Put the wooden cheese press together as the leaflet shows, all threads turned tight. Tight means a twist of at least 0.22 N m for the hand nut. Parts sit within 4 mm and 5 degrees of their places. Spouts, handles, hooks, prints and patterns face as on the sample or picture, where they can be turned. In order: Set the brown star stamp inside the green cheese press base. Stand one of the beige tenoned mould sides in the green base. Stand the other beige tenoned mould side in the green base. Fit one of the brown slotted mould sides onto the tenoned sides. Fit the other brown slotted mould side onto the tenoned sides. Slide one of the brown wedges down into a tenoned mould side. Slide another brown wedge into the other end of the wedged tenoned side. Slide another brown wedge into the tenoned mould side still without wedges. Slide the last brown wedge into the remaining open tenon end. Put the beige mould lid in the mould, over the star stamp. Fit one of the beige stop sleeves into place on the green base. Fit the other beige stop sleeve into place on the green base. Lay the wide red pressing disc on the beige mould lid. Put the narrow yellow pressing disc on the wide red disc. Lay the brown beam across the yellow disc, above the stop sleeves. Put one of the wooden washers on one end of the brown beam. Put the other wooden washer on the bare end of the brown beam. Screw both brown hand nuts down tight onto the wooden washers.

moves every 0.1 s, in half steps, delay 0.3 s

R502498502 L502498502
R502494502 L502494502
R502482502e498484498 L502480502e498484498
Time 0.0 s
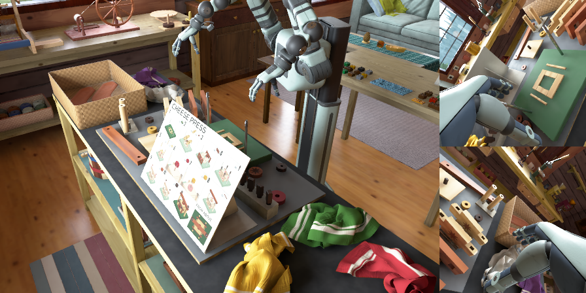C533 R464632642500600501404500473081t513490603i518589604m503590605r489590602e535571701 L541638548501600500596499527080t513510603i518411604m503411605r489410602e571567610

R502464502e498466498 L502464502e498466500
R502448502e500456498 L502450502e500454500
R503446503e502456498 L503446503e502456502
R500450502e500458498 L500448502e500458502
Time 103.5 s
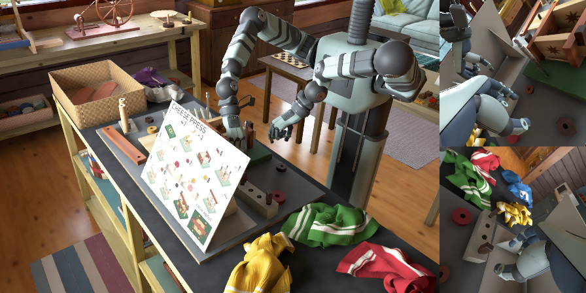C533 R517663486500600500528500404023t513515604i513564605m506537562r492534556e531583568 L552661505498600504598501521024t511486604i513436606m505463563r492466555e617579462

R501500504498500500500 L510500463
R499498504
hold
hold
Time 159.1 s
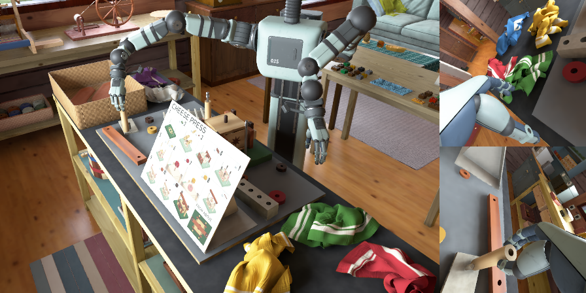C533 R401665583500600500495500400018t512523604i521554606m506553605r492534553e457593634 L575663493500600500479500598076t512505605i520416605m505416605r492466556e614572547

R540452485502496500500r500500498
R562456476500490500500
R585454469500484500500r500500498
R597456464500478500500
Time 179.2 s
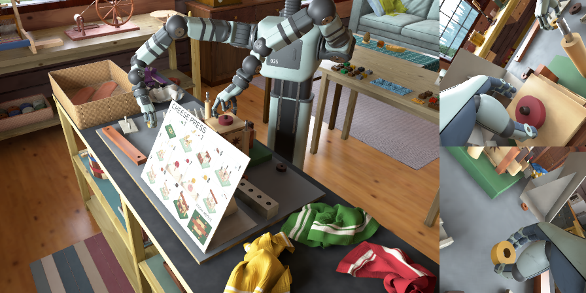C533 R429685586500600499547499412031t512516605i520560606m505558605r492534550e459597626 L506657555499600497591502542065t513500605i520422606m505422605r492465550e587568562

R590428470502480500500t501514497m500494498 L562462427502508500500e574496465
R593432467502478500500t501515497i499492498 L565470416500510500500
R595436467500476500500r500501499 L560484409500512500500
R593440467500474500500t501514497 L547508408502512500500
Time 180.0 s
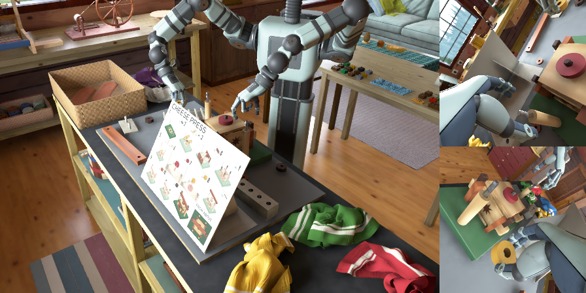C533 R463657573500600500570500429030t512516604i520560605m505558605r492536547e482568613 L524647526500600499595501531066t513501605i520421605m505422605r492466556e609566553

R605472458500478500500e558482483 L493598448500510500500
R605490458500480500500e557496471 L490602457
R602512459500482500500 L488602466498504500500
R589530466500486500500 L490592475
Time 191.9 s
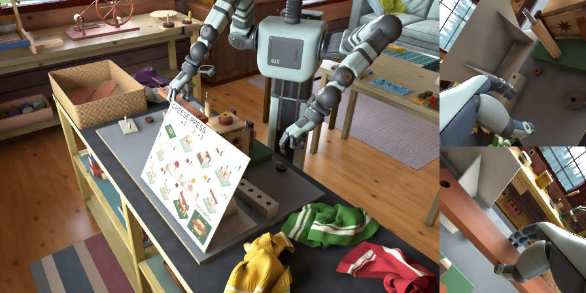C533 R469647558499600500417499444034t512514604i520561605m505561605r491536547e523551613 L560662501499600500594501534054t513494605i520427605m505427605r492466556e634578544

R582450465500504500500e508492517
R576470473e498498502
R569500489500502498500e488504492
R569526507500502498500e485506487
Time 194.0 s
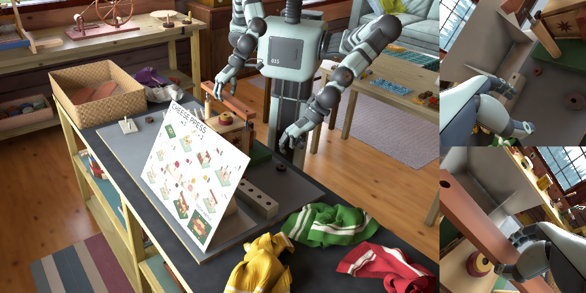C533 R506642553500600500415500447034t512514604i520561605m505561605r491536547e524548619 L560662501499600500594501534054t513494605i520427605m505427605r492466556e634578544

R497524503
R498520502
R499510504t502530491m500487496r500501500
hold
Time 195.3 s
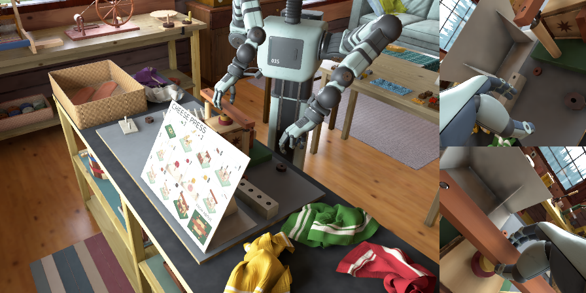C533 R506652553500600500415500447034t512514604i520561605m505561605r491537547e524552612 L560662501499600500594501534054t513494605i520427605m505427605r492466556e634578544

hold
hold
R500504502
R500510502
R498514502
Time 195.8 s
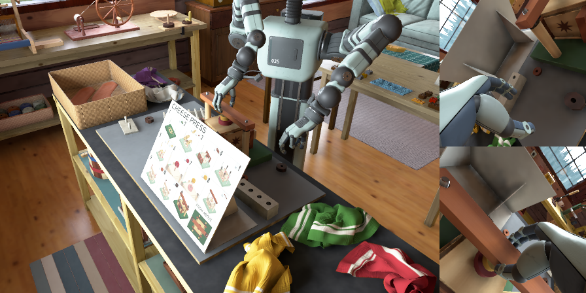C533 R506653553500600499415499447034t512514604i520561605m505561605r491537547e524552611 L560662501499600500594501534054t513494605i520427605m505427605r492466556e634578544

R499512504
R499508504
hold
hold
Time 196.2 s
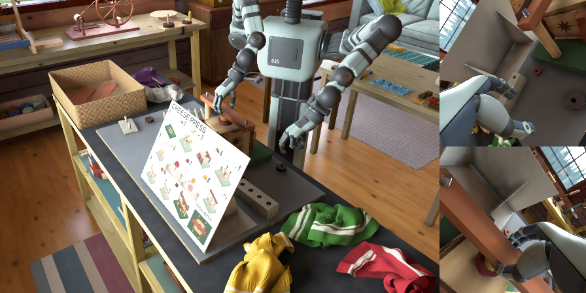C533 R506656553500600499415499447034t512514604i520561605m505561605r491537547e524553609 L560662501499600500594501534054t513494605i520427605m505427605r492466556e634578544

hold
Rt502523495i499489498m500489497 L472498504500502498500t500499500i500503500m500502500
R498500502t501508499i500496499m500496499 L442500507500504498500i500502500m500501500
Rt500499500i500501500m500501500 L414502509500508500500t500494500i500504501m500503500r500500499
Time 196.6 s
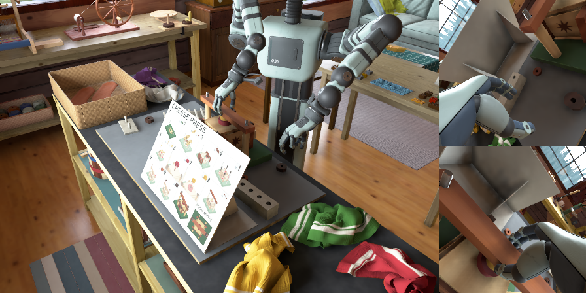C533 R506656553500600499415499447034t512515604i520561605m505561605r491537547e524554609 L560662501499600500594501534054t513494605i520427605m505427605r492466556e634578544

L398504510498512500500t500498500i500501500r499500500
Ri500501500m500501500 L392508510498514500500t500497500i500503500
Rt500500499i500501500m500501500 L392514512498514500500t500501500i501500500
R501498504t500498500i500503500m500503500 L407520513500510500500
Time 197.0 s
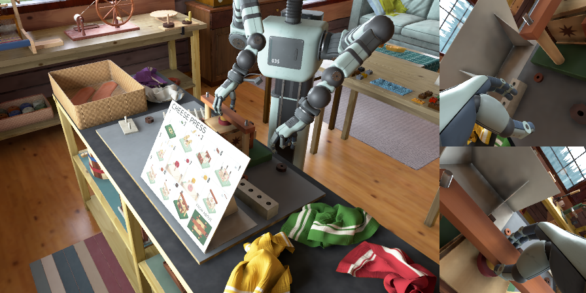C533 R506656553500600499415499447037t512513604i520562605m506562606r491537547e523554609 L550663502500600500595500531051t513493605i520430605m505429605r492466555e625579543

R501494504t500494500i500507500m500507500r500499502 L421526513500506500500i500499500r501500500
R501472504t500492500i500509500m500509500r500498505 L453536508
R500450502t500495500r501498506 L479544505
R498442500r501499505 L497562503
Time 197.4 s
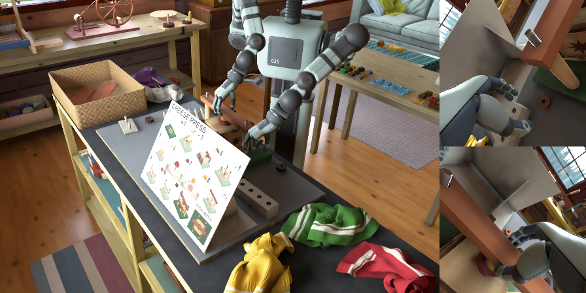C533 R506656553500600499415500447040t512512604i520564605m505564606r491537547e524554609 L528666504500600500598500522048t513491605i520431605m505430605r491466555e607585542

R489452498r500499504 L502574502
R465470489500502500500t500501500 L502576502
R438490481500506500500 L500562500
R412508472500508500500 L500534502
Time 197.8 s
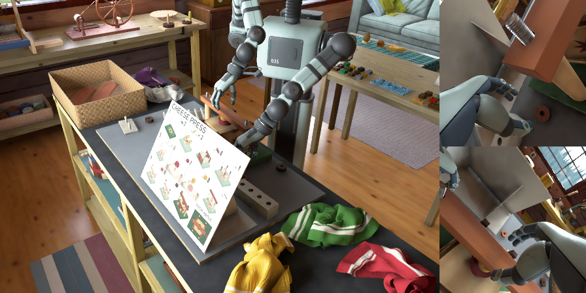C533 R505647553500600499415499447055t512505604i520573605m506573606r492534553e523549616 L521678505500600500598500521048t513491605i520431605m505430605r492466555e599595540

R399522469500510500500 L500510502
R397534470500510500500
R402546473500512500500
R410562473498512500500
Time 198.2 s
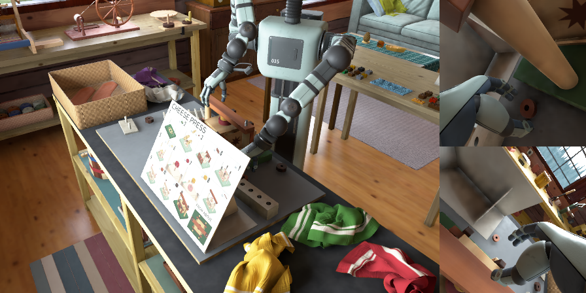C533 R491646548500600500413500451054t512506604i520573605m506573606r491534555e515552612 L521689505500600500598500521048t513491605i520431605m505430605r492466555e597601539

R424578472498512500500
R441590474500512502500
R454598477500512502500
R463602480498510500500
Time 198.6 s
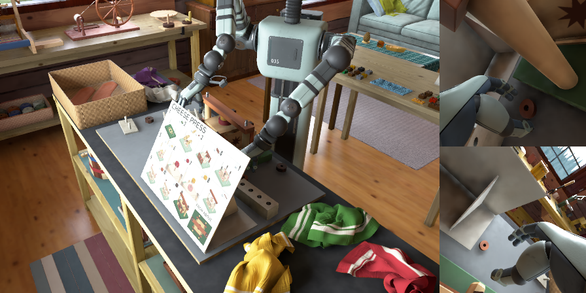C533 R471657542500600500409500458054t512506604i520573605m506573606r491534555e505564602 L521689505500600500598500521048t513491605i520431605m505430605r492466555e597601539

R467598481498508500500
R474582483
R481558488
R489530494
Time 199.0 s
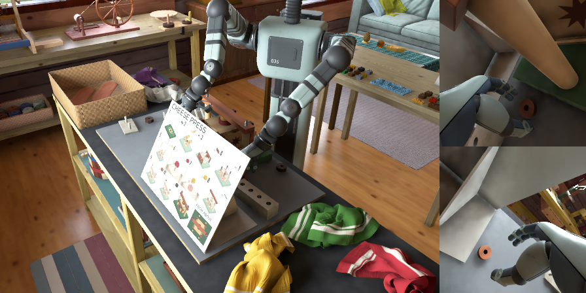C533 R461678537500600500406500466054t512506604i520573605m506573606r491534555e499582591 L521689505500600500598500521048t513491605i520431605m505430605r492466555e597601539

hold
hold
hold
hold
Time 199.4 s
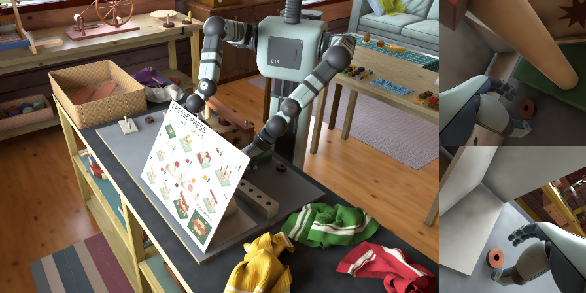C533 R457689534500600500406500466054t512506604i520573605m506573606r491534555e498589588 L521689505500600500598500521048t513491605i520431605m505430605r492466555e597600539

hold
R504498501
R504498501 L502500502
hold
hold
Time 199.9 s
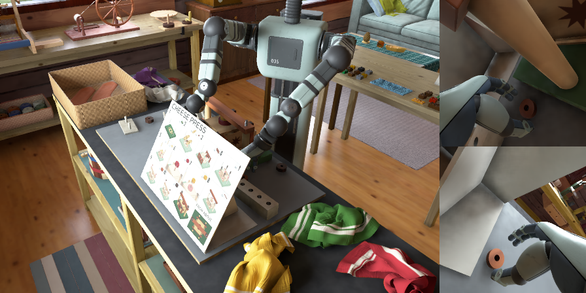C533 R457689534500600500406500466054t512506604i520573605m506573606r491534555e498589588 L521689505500600500598500521048t513491605i520431605m505430605r492466555e597601539

hold
L496510501498502500500t500497500i500503500m500504500
R500498502 L492524500t500495500i500505500m500505500
L492532502i500505500m500505500
L498528500500500498500t500496500i500505500m500505500
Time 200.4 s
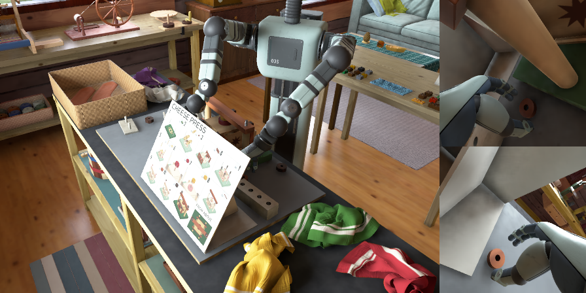C533 R458689534500600500406500466054t512506604i520573605m506573606r491534555e498589588 L521689505500600500598500521048t513491605i520431605m505430605r492466555e597601539

L502516502t500496500i500505500m500505500
Lt500496500i500505500m500505500
Li500505500m500505500
Lt500495500i500505500m500505500
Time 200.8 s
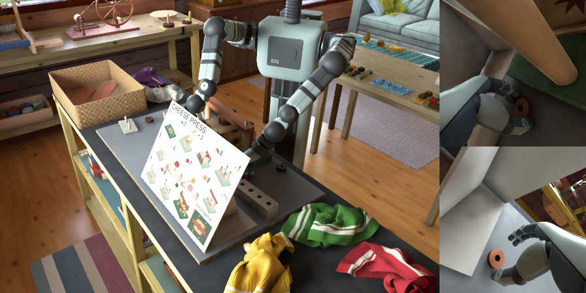C533 R458689534500600500406500466054t512506604i520573605m506573606r491534555e498589588 L520695505500600500598500520038t513487605i520436605m505436605r492466555e595606539

Lt500495500i500505500m500505500
Lt500494500i500505500m500505500
Lt500498500i500506500m500501500
Lt501493499i500502499m500502499
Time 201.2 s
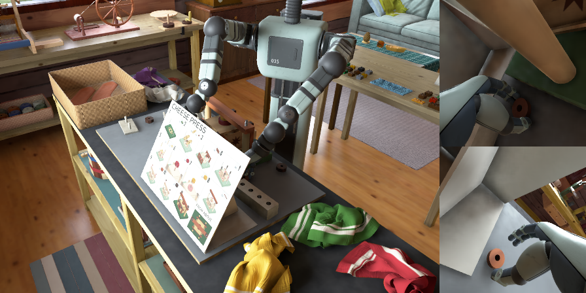C533 R458689534500600500406499466054t512506604i520573605m506573606r491534555e498589588 L520695505500600500598500520030t512485605i520442605m505443605r492466555e595606540

Lt501486497i499505498m500505498r500500498
Lt502479495i499507498m500508497
L502498502i499508498m500508497r500500497
L500476502t502480495i499509498m500509497e506492499
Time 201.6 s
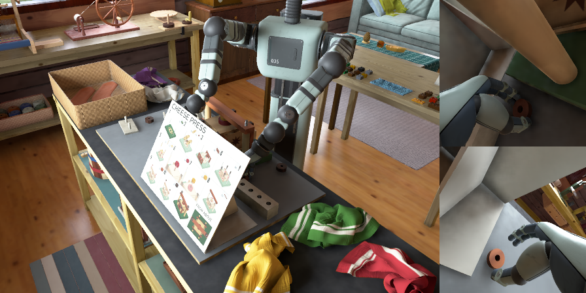C533 R458689534500600500406500466054t512506604i520573605m506573606r491534555e498589588 L520695505500600500598500520028t512485605i520444605m505444605r492466555e595606540

L500450502r500500498e512474499
L500430502t501484496i498508498m500508497r500500498
L501422504t501489498m500503499r500500498
L501420504500500502500r500500498
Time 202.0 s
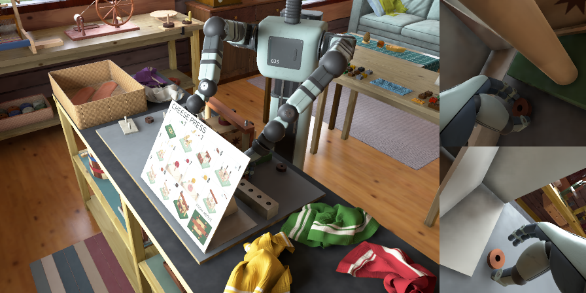C533 R458689534500600500406500466054t512506604i520573605m506573606r491534555e498589588 L520690505501600500598500520023t512481604i521443606m505447605r492466552e596603539

L503420503r500500498
L511410502r500500498
L517398504500502500500
L525390511500504500500
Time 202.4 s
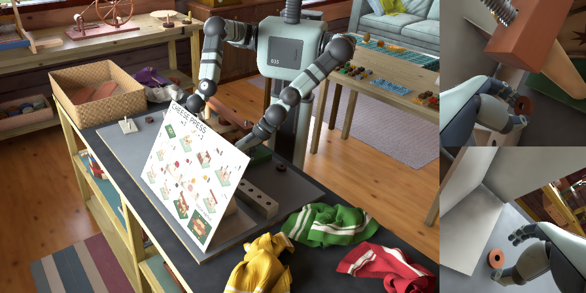C533 R458689534500600500406499466054t512506604i520573605m506573606r491534555e498589588 L520676505500600499598500520024t512481604i520443606m505447605r492466550e598595540

L527392521t502488497r500499499
L524402536500504500500
L519418547e534452523
L507452558502504500500
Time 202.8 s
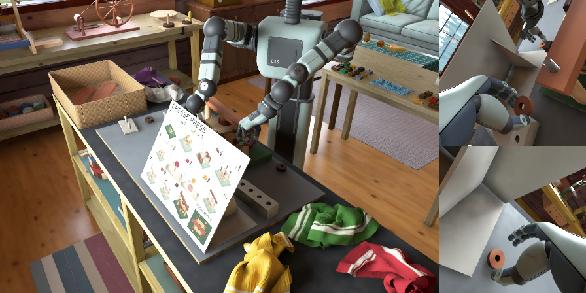C533 R458689534500600500406500466054t512506604i520573605m506573606r491534555e498589588 L524653506500600499598500519024t512481604i520443606m505447605r492466548e606578545

L496480564t501488498m500502499r499499499
L487506562
L484516555
L487514536
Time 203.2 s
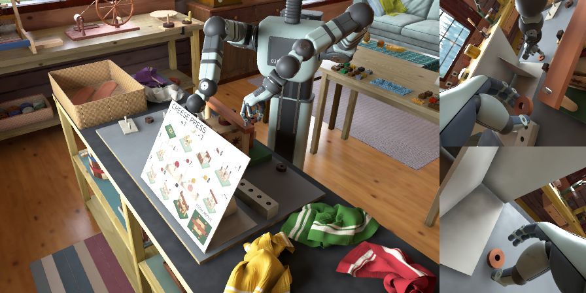C533 R458689534500600500406499466054t512506604i520573605m506573606r491534555e498589588 L527642516500600499599500516023t513481604i520443606m505447605r492465548e612570549

hold
hold
hold
hold
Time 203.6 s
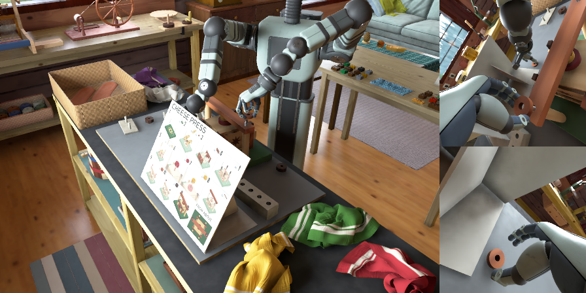C533 R458689534500600500406500466054t512506604i520573605m506573606r491534555e498589588 L524644525500600499599500516024t512481605i520443606m505447605r491464547e611568551

L498508498502500502500
L493516497505500503500
L495520497
L498516500
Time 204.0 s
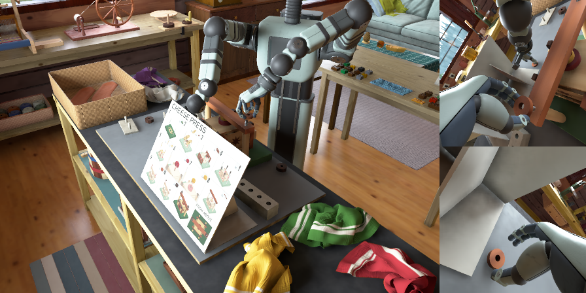C533 R458689534500600500406500466054t512506604i520573605m506573606r491534555e498589588 L524644525500600500599500516024t512481605i520443606m505447605r491464547e611568551

hold
hold
L502498502
hold
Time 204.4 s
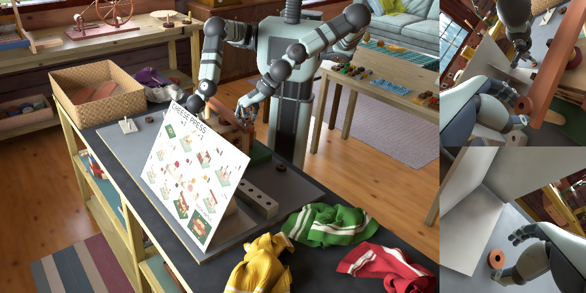C533 R458689534500600500406500466054t512506604i520573605m506573606r491534555e498589588 L523648524499600502599501516024t512481605i520443606m505447605r491464547e610571549

hold
L500506502
L501514504
L503520503
